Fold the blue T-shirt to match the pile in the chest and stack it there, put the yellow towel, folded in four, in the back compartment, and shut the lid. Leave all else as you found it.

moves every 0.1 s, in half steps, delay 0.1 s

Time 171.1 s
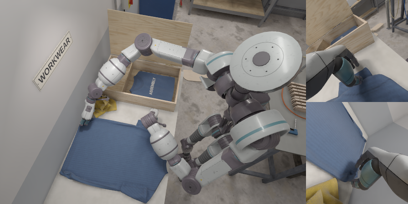C557 R398809412462592508480500402047t521524653i530592655m505593654e501705493 L519811413500600500485500401037t522470653i530413654m506412654e578794305

R497512501 L501504504
R497512501
R496510501 L501504503t500499500i500501500m500501500
R496510501 L501504504t500497499i500501500
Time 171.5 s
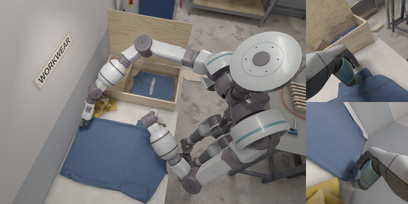C557 R397811413462592508480500402047t521524653i530592655m505593654e500707492 L519812414500600500485500401037t522471654i530414654m506413654e578794305

R498512499 L501504504t500492498i500504499m500502499
R497512501501500498500 L501504504t499500500i500499500m500499500
R496510501 L501504504t500497500i500502500m500501500
R496510501 L501504504t501494499i500504499m500502500
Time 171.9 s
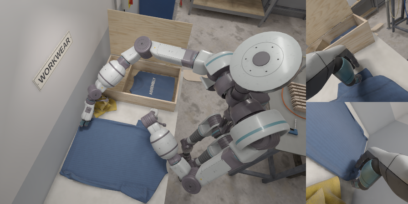C557 R396814413463593508480500402047t521524653i530592655m505593654e500709490 L519813415500600500485500401032t521467653i530415654m506413654e578795306

R496510499 L499504502t500502500i500500501m500501500
L499506502t500505501i500498501
L500510500
L500512500
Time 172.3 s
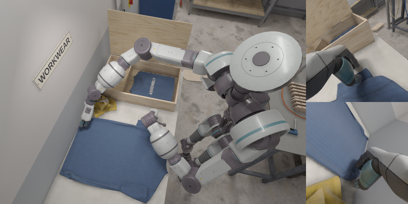C557 R396815413463593508480500402047t521524653i530592655m505593654e500711490 L519814415500600500485500401033t521469653i530415655m506415654e579795306

L500512500
L502512501
L500512500
L500512500
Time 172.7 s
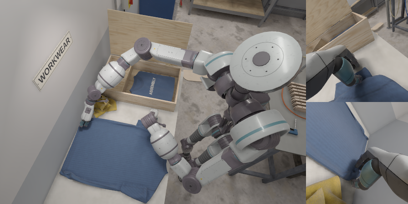C557 R396815413463593508480500402047t521524653i530592655m505593654e500711490 L519816415500600500485500401034t521469653i530415655m506415654e579795306

L500500500
hold
hold
hold
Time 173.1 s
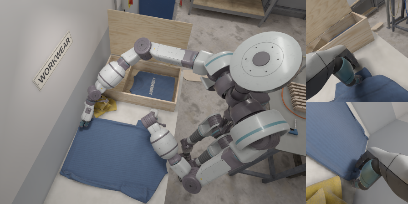C557 R396815413463593508480500402047t521524653i530592655m505593654e500711490 L519816415500600500485500401034t522469653i530415655m506415654e579795306

hold
hold
Lt500498500i500502500m500501501
L500502500t500497499i500503499m500500501
L500504500t501491498i500507498m500502499
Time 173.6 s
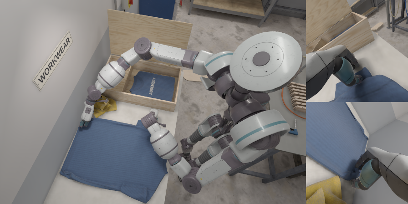C557 R396815413463593508480500402047t521524653i530592655m505593654e500711490 L519816415500600500485500401032t521468653i530417655m506415655e579795306

Lt500497500i500502500m500503500
Lt500496499i500502499m500503499
Lt501485496i500509497m500506498
Lt500501501i500499501m500502500
